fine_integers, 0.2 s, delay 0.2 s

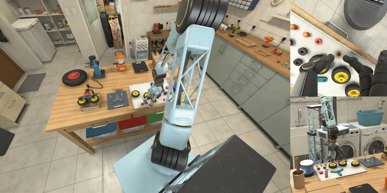R 480 -283 932, 0 1 -100, -18 98 0, 25, tips 0 -25 176, 30 123 159, 0 23 178, -30 125 157. Camera 5 159 1711, 54 -37 -76, -56 -83 0
48048,-28319,93188,-2846,31263,76,2540,0,-2546,17592,3034,12272,15883,0,2323,17821,-3034,12462,15686

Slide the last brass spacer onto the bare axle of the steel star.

48009,-28290,90829,-2845,31252,54,2558,0,-2634,17582,3034,12522,15639,0,2334,17816,-3034,12443,15762
